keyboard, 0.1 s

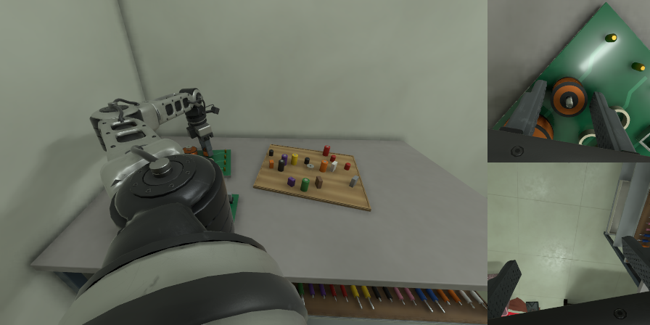R 358 33 -179, 0 100 0, -31 0 95, 110. L -145 372 656, 14 99 9, 55 0 -84, 48. Base. Head 72 33. Camera 407, 0 55 84, 100 0 0

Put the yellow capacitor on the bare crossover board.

L> r3
